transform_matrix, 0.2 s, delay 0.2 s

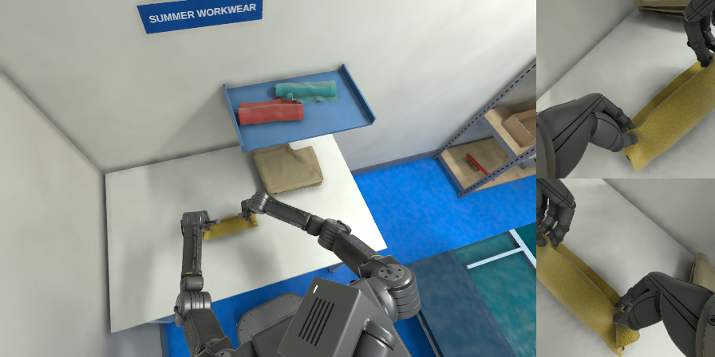R 548 -22 52, -31 17 -94, 95 2 -31, 4, tips 14 27 106, 20 43 106, 4 43 106, -10 39 101, -23 40 92. L 572 146 52, -32 -2 -95, -93 20 31, 2, tips 13 -28 105, 18 -43 105, 4 -42 105, -10 -38 102, -24 -40 92. Base. Camera 151 126 1214, 40 -24 -88, -42 -91 6
right matrix: 0.035 0.950 -0.310 0.548 0.986 0.019 0.167 -0.022 0.165 -0.312 -0.936 0.052; gripper: 0.004; thumb: 0.014 0.027 0.106; index: 0.020 0.043 0.106; middle: 0.004 0.043 0.106; ring: -0.010 0.039 0.101; little: -0.023 0.040 0.092
left matrix: -0.184 -0.930 -0.318 0.572 -0.979 0.202 -0.025 0.146 0.087 0.307 -0.948 0.052; gripper: 0.002; thumb: 0.013 -0.028 0.105; index: 0.018 -0.043 0.105; middle: 0.004 -0.042 0.105; ring: -0.010 -0.038 0.102; little: -0.024 -0.040 0.092
base: 0.000 0.000 0.000

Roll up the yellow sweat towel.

right matrix: 0.034 0.951 -0.308 0.555 0.986 0.018 0.166 -0.024 0.163 -0.309 -0.937 0.045; gripper: 0.000; thumb: 0.015 0.048 0.098; index: 0.017 0.031 0.101; middle: 0.004 0.039 0.104; little: -0.023 0.041 0.092
left matrix: -0.183 -0.931 -0.315 0.579 -0.979 0.201 -0.024 0.145 0.086 0.304 -0.949 0.045; gripper: 0.000; thumb: 0.014 -0.046 0.099; index: 0.017 -0.035 0.102; middle: 0.004 -0.038 0.103; little: -0.023 -0.041 0.092
